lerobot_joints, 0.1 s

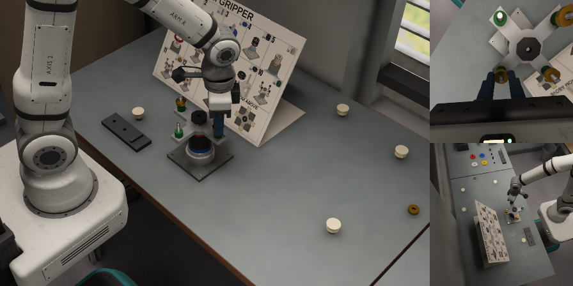R joints 27 9 129 0 43 -164, 393 -168 155, -1 0 -100, 68 73 0, 24. Torso joints 517. Base. Camera -301 -833 1068, 50 49 -71, 70 -72 0
{"j1.pos": 26.7, "j2.pos": 8.8, "j3.pos": 128.9, "j4.pos": -0.1, "j5.pos": 43.0, "j6.pos": -163.6, "grip.pos": 22, "t1.pos": 516.9, "forward.pos": 0.0, "left.pos": 0.0, "turn_left.pos": 0.0}

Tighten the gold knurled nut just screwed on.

{"j1.pos": 26.8, "j2.pos": 8.7, "j3.pos": 128.9, "j4.pos": 0.0, "j5.pos": 43.1, "j6.pos": -157.0, "grip.pos": 12, "t1.pos": 516.9, "forward.pos": 0.1, "left.pos": 0.0, "turn_left.pos": 0.0}
